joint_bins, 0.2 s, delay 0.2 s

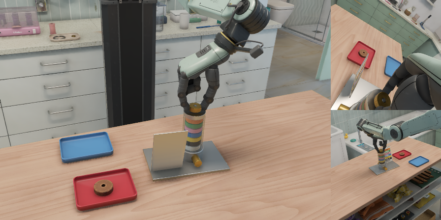R joints -11 55 36 -36 -104 106, 762 12 1026, -1 0 -100, -16 -99 0, 14, tips 19 32 148, 21 77 150, 8 54 76, -13 52 67. Torso joints 769. Camera 1489 -292 1438, -84 26 -48, 28 96 3

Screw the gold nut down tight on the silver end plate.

128 125 135 127 127 123 41 128 125 128 128 130 128 128 128 128 128 128 128 128
